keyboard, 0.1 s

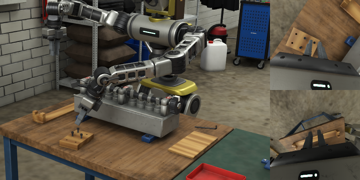R -365 511 2067, 0 100 0, 66 0 75, 18. L -192 665 1605, -43 90 8, 20 0 98, 19. Base. Camera 738, 1 31 95, 100 -4 0

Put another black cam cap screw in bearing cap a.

L> d1 f4 w1
